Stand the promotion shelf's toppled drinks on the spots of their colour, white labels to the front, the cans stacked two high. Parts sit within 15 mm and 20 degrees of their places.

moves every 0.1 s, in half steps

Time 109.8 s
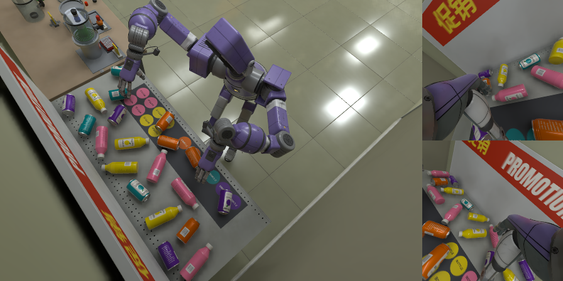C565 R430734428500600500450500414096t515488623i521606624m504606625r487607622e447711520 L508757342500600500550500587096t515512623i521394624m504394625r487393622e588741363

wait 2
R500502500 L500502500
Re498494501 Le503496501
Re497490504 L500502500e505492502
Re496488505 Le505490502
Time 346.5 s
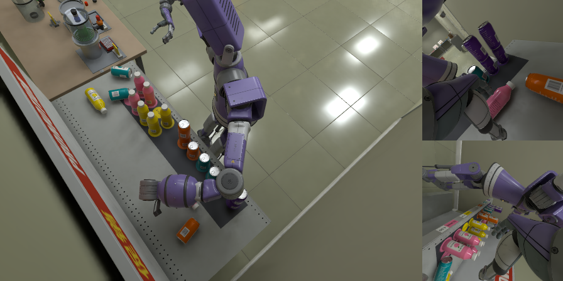C565 R448746518439536429576500435077t515501624i521593626m504593626r488594621e520692559 L477776314489599496408489463079t515500625i521406626m504407626r487407621e528710311

L520498457489534501500
L518498458488534500500
L518500458487536498500
L518500458489536497500
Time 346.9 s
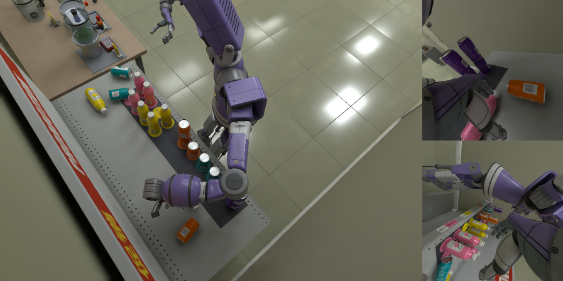C565 R448746518439536429576500435077t515501624i521593626m504593626r488594621e520692559 L481775304488599491401487490079t515500625i521406626m504407626r487407621e531709310

L518500458491536496500
L517500461490536494500
L516500463490536494500
L515500464490536494500
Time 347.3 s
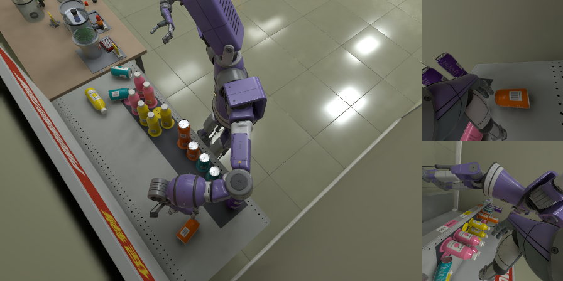C565 R448746518439536429576500435077t515501624i521593626m504593626r488594621e520692559 L485775296489599488402491516079t515500625i521406626m504407626r487407621e535709310

L513502465489534492500
L514502467490534490500
L514502467491534489500
L511504471491532489500
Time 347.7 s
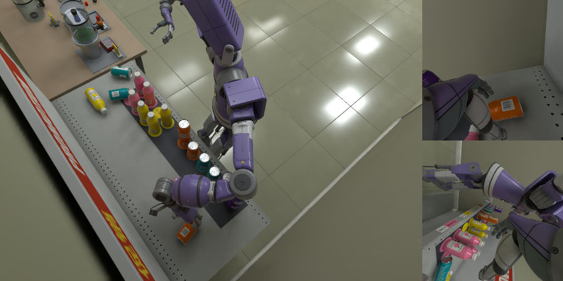C565 R448746518439536429576500435077t515501624i521593626m504593626r488594621e520692559 L488776288492598483410501544079t515500625i521406626m504407626r487407621e539709310

L511504475491530489500
L509506479493526488500
L506506485494520490500
L505508488495516491500
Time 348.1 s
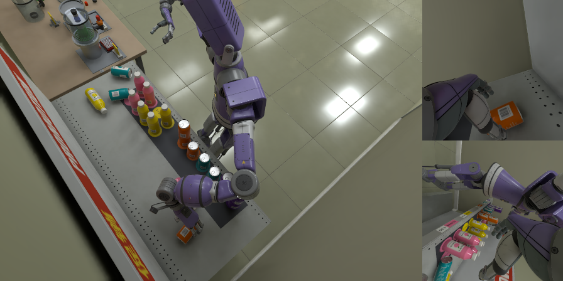C565 R448746518439536429576500435077t515501624i521593626m504593626r488594621e520692559 L490777283497598479420510559079t515500625i521406626m504407626r487407621e541709310

L504508491497512495500
L502506495498508497500
hold
hold
hold
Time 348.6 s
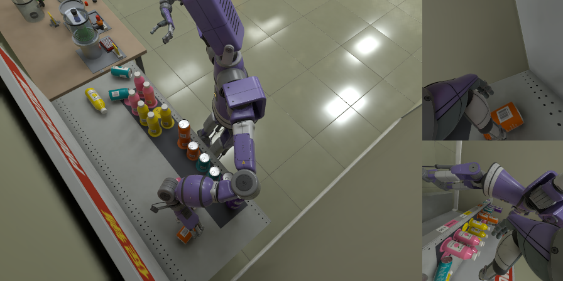C565 R448746518439536429576500435077t515501624i521593626m504593626r488594621e520692559 L490778282499598478423513563079t515500625i521406626m504407626r487407621e541710310

L500512500
L502526499
L503538498
L502542499500502500500t500499500i500502500m500502500r500504500e488502500
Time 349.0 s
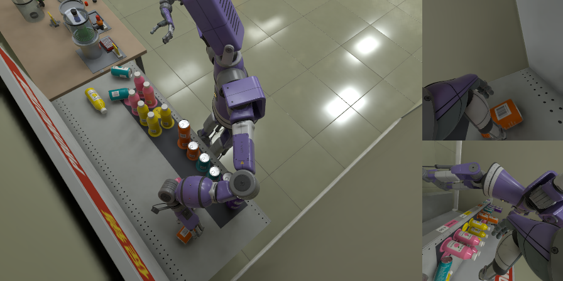C565 R448746518439536429576500435077t515501624i521593626m504593626r488594621e520692559 L490783282499598478423513563079t515500625i521406626m504407626r487407621e540711310

L502540499t500493500i500507500m500508500r500509500
L503534496t500490500i500511500m500511500r500513500
L503530498t500490500i500511500m500512500r500513500
L502520499t500490500i500511500m500512500r500512500
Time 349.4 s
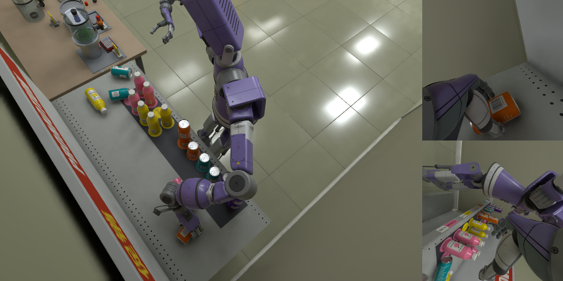C565 R448746518439536429576500435077t515501624i521593626m504593626r488594621e520692559 L491790282499598478424513564062t515492625i521415626m504416626r487418621e537712310

L502512499t500491500i500512500m500513500r500504501
L500508500t499501500i500501500m500501500r501500500
L498508501t500489499i499503499m500502498r500501500
Lt500476496i499508498m500504497r500503499
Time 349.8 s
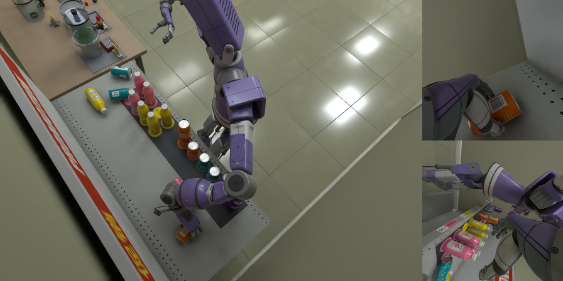C565 R448747518439536429576500435077t515501624i521593626m504593626r488594621e520692559 L491792282498598478424513564054t516491625i521421626m504422626r488422622e536712310

Lt501469494i499514497m501507497
Lt501472495i500515498r500504499
Lt500471494i500518497m501511498
hold
L500502500
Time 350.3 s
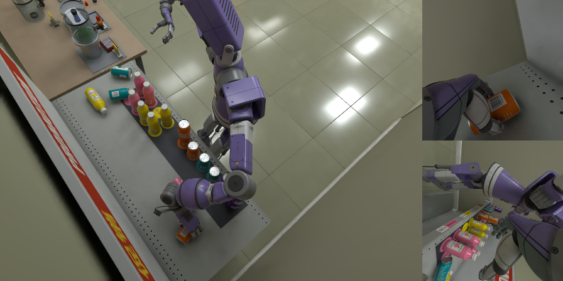C565 R448746518439536429576500435077t515501624i521593626m504593626r488594621e520692559 L491793281498598478424513564052t516488624i521421625m504421625r487422621e536712310

L500500500
L500490500
L498478501
L498458501
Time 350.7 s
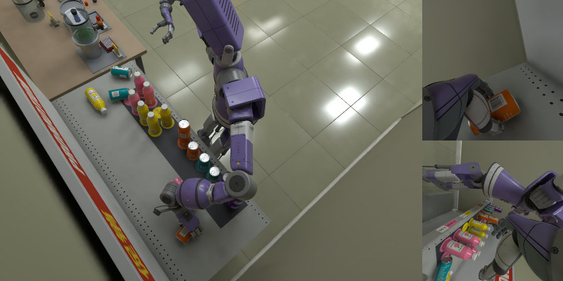C565 R448746518439536429576500435077t515501624i521593626m504593626r488594621e520692559 L491791282498598478424513564052t516488625i521421625m504422625r487422621e537712310

L499446503
L497442504
L498448501
L498468501
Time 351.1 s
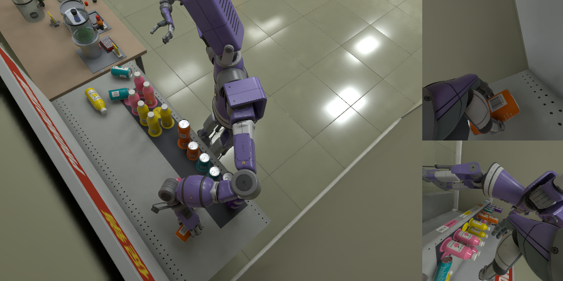C565 R448746518439536429576500435077t515501624i521593626m504593626r488594621e520692559 L490778282498598478424513564052t516488625i521421625m504422625r487422621e541709310

hold
L500498500
hold
L501498502503500501500
L497492511506498503500
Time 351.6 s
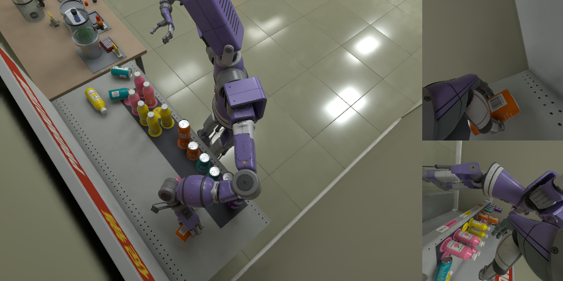C565 R448746518439536429576500435077t515501624i521593626m504593626r488594621e520692559 L490778282498598479424512564052t516488625i521421625m504422625r487422621e542709310

L495488524512496505500
L492486539520494507500
L490488551525492509500
L487490562530488509500
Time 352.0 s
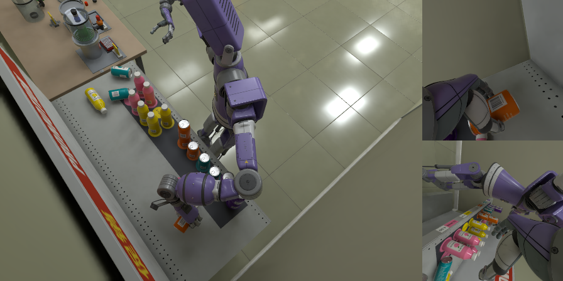C565 R448746518439536429576500435077t515501624i521593626m504593626r488594621e520692559 L488775292493600495420497560052t516488625i521421625m504422625r487422621e543708310

L487490567533488509500
L488488573534488508500
L491488574534488504500
L492486576535488501500
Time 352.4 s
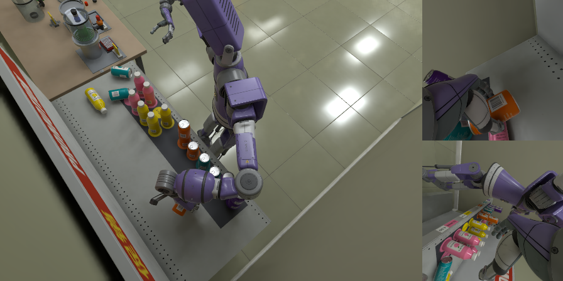C565 R448746518439536429576500435077t515501624i521593626m504593626r488594621e520692559 L486773307488598516416482551052t516488625i521421625m504422625r487422621e543707310

L493486573536488498500
L495484574536488498500t499470494m500510498r501504500
L497484573537488496500
L500484571536490494500
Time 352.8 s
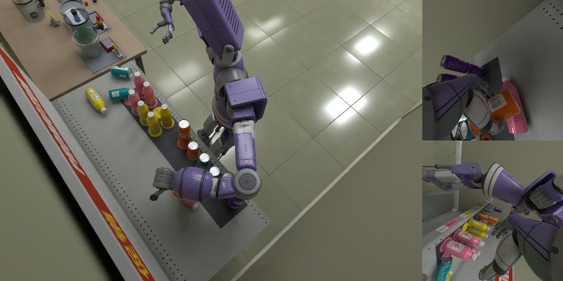C565 R448746518439536429576500435077t515501624i521593626m504593626r488594621e520692559 L485770326488589543411471535052t515488625i521421625m504422625r488422622e541707310

L501484568535492492500
L503482567535492489500
L505482566536492487500e484498500
L506482563536494487500e484496500
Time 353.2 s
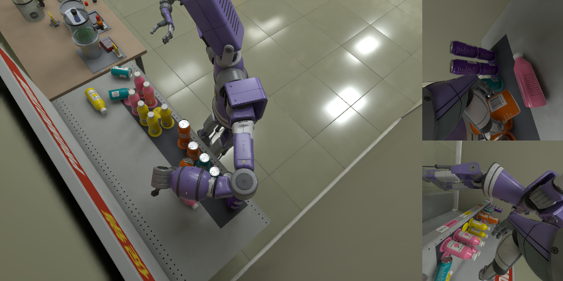C565 R448746518439536429576500435077t515501624i521593626m504593626r488594621e520692559 L486766340491578562407471523052t515488625i521421625m504421625r488422622e539707310

L505482559534494488500
L510484559535496485500
L511484556534498483500
L512486555534498483500
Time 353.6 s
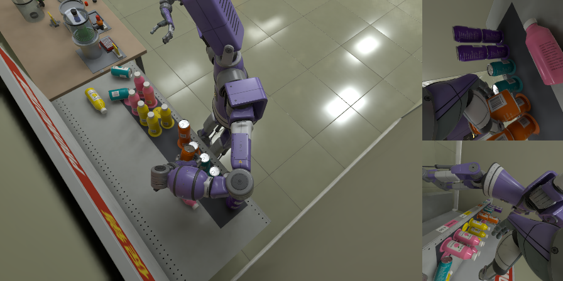C565 R448746518439536429576500435077t515501624i521593626m504593626r488594621e520692559 L489762354497561579403478513052t516488625i521421625m504422625r488422622e536708310

L512486550532498484500
L511486549532498484500
L511488544531500485500
L512490539527500487500
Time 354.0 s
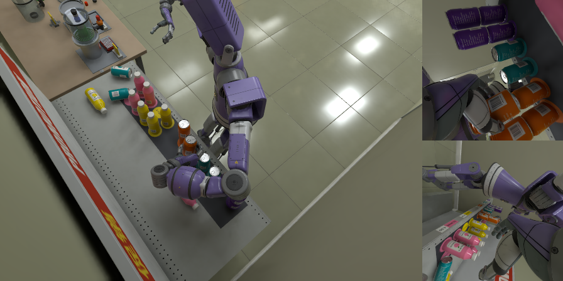C565 R448746518439536429576500435077t515501624i521593626m504593626r488594621e520692559 L492758366503538592401488508052t516488625i521421625m504422625r488422622e533710310

L512492534523500487500
L512496530521502488500
L510500526519502489500
L510504522516500491500
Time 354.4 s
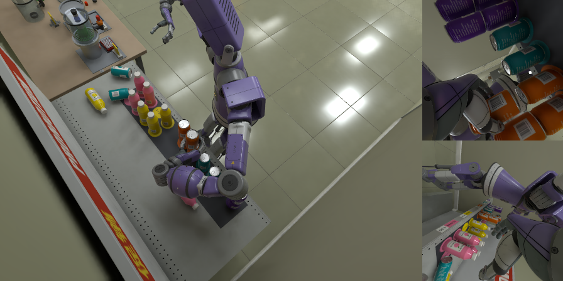C565 R448746518439536429576500435077t515501624i521593626m504593626r488594621e520692559 L494757373506523597400496507052t516488625i521421625m504422625r488422622e530713311

L507510517511500496500
L504516507506502499500
L501520502
L500514500
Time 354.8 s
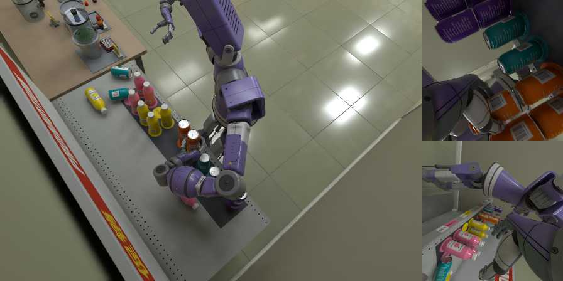C565 R448746518439536429576500435077t515501624i521593626m504593626r488594621e520692559 L495760374507519598400497508052t516488625i521421625m504422625r488422622e529715311

hold
hold
L500502500500498500500
L499506498502498499500
L501508497
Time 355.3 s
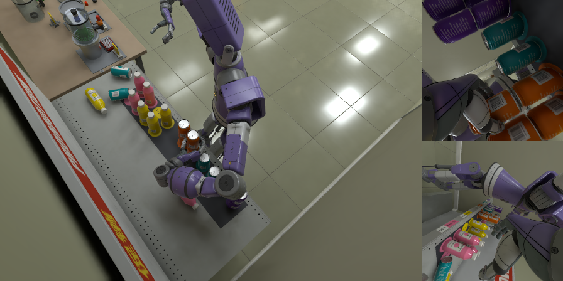C565 R448746518439536429576500435077t515501624i521593626m504593626r488594621e520692559 L495761374506519598400497507052t516488625i521421625m504422625r488422622e528715311

L502508499
L500508500
L500508500500498500500
L500506500t500470494r499505499
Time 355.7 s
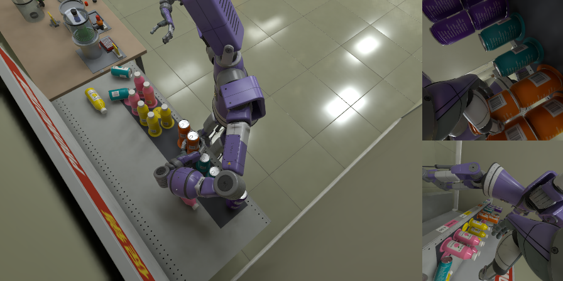C565 R448746518439536429576500435077t515501624i521593626m504593626r488594621e520692559 L495763374506518598400498506052t515488625i521421625m504422625r488422622e528716311

L502506499t500477496i500513498m500507499r500504499
Lt500492500i500504500m500502500r500501500
L501504497500498500500t500501500i501500500m500499500r501499500
Lt500501500i501499500m501498500r501498500
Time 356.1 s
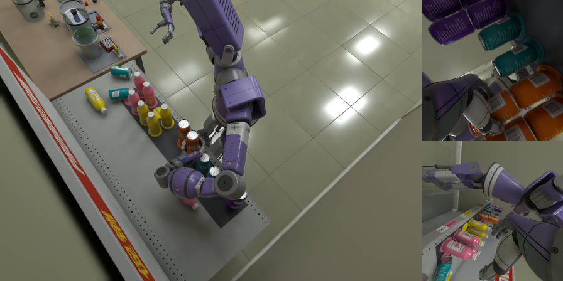C565 R448747518439536429576500435077t515501624i521593626m504593626r488594621e520692559 L495763374505518598400498506054t515490625i521421625m503421626r487422622e528716311

Lt500501500i500498500m501498500r501497500
Lt501501500i500497500m500497500r500496500
Lt501504500i500494500m500494500r500494500
Lt500505500i500492500m500492500r500492500
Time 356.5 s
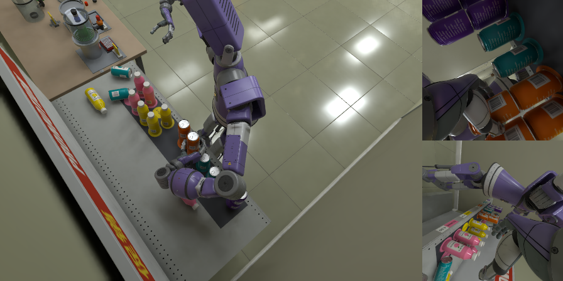C565 R448746518439536429576500435077t515501624i521593626m504593626r488594621e520692559 L495764374505518598400498505060t515493625i521417625m504417626r488417621e528716311

Lt500504500
Lt500501500
L500498496t500503500i500496500m500495500r500495500
L499494487t500503500i500496500
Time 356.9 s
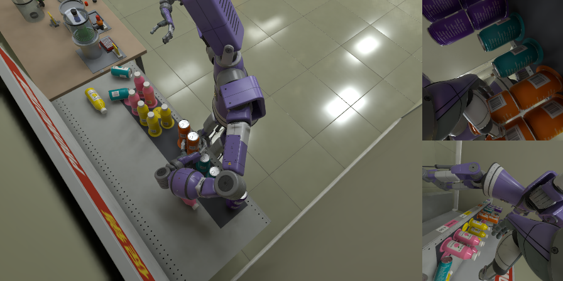C565 R448746518439536429576500435077t515501624i521593626m504593626r488594621e520692559 L495763374505518598400498505071t515496625i521410625m504411626r488410622e528716311

L498486471
L498476455501500502500
L496456456504498507500
L494428476511496519500
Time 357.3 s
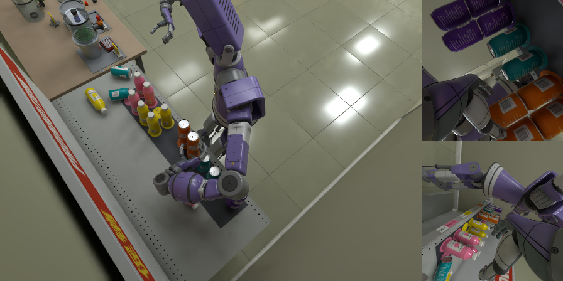C565 R448746518439536429576500435077t515501624i521593626m504593626r488594621e520692559 L494757365503517598400495504077t515499625i521408625m504407626r488407622e532714311

L490408503514494529500
L489400522515494531500
L489402534518494531500
L487402539518494533500
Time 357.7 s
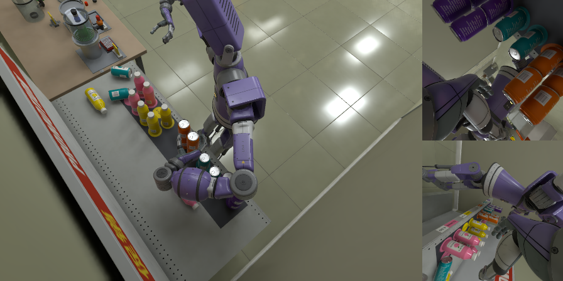C565 R448746518439536429576500435077t515501624i521593626m504593626r488594621e520692559 L492739368497508600403476499077t515499625i521408625m504407626r488407622e540709310

L488406541516494532500
L489406543516494532500
L489406545518494531500
L489408545518494531500
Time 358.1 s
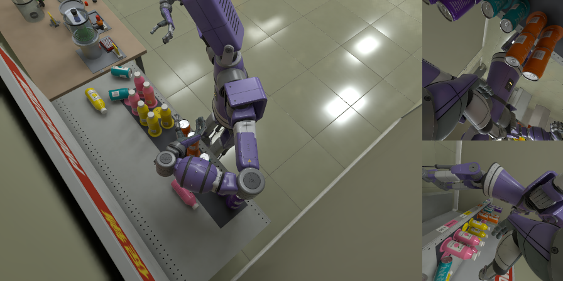C565 R448746518439536429576500435077t515501624i521593626m504593626r488594621e520692559 L489714379492492599414451489077t515499625i521408625m504407626r488407622e542706310

L487408546516494532500
L487408546516492532500e488482500
L487410546518492531500e487480501
L488416544517492530500
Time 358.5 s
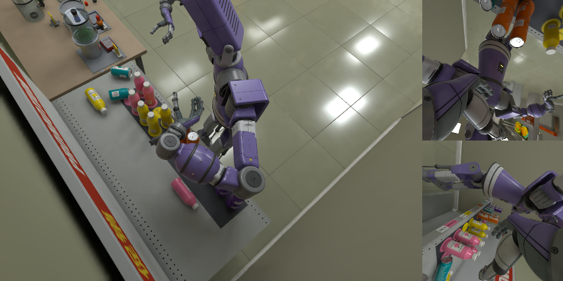C565 R448746518439536429576500435077t515501624i521593626m504593626r488594621e520692559 L487694389491479597429433478077t515499625i521408625m504407626r488407622e540702310

L488426541513494527500
L488438536511494524500
L491448530511494519500
L493458524509496516500
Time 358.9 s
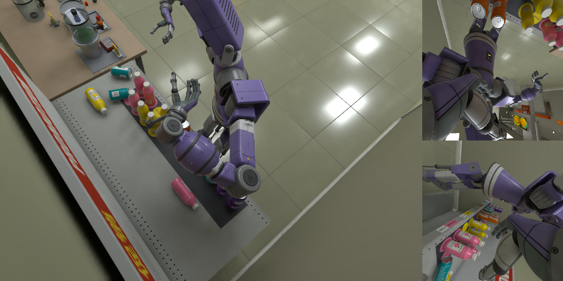C565 R448746518439536429576500435077t515501624i521593626m504593626r488594621e520692559 L484680396491470595442424470077t515499625i521408625m504407626r488407622e535699310

L495472516506498510500
hold
hold
hold
